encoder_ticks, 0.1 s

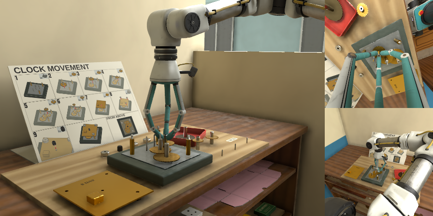R joints 120 26 -111 111 106 -73 -45, 560 -29 84, 0 0 -100, -55 83 0, 8, tips 0 -10 200, 9 6 199, -9 5 200. Torso joints 257. Base. Camera 31 577 320, 65 -73 -20, -75 -67 0
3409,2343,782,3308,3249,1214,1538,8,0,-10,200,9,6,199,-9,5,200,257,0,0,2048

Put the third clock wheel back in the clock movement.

3407,2342,776,3308,3246,1221,1539,0,0,-5,199,4,4,198,0,-1,197,257,0,0,2048
